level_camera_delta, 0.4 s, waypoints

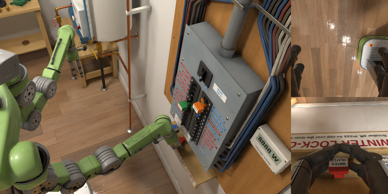R 203 1310 719, 34 93 15, -40 0 92, 0, tips 18 -3 145, 18 6 145, -18 21 146, -18 -26 146. L -376 1168 1124, 0 100 0, 42 0 -91, 126, tips 18 74 147, 18 -74 147, -18 -74 147, -18 74 147. Base. Camera 2154, 3 79 62, 100 -3 0

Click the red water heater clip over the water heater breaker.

R472468483t500529480i500459467m500456473r500545474 L500500500500500500500 B500500500
